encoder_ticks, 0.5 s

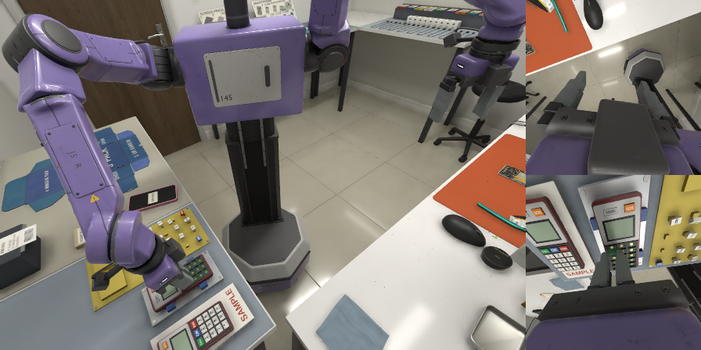R joints 121 19 24 83 139 60 60, 547 -189 52, -11 19 -98, -87 -50 0, 14. L joints 157 -14 -53 117 51 -74 -43, 349 472 257, 0 0 -100, 0 -100 0, 94. Torso joints 779. Base. Camera 807 -6 559, -74 3 -67, 11 99 -7
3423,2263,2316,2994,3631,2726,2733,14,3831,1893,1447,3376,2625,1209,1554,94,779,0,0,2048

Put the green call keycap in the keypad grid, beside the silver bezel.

3412,2263,2319,2990,3628,2718,2741,9,3830,1892,1448,3376,2625,1209,1554,94,779,0,0,2048
